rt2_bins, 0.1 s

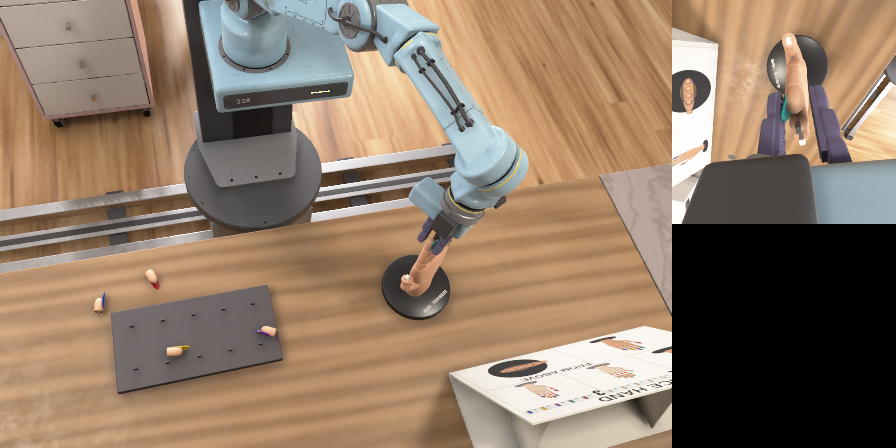R 732 184 234, 15 -24 -96, -85 -52 0, 21. Base. Camera 1141 -175 1129, -46 20 -87, 23 97 10

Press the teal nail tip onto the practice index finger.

0 128 128 128 128 128 128 148 128 128 128
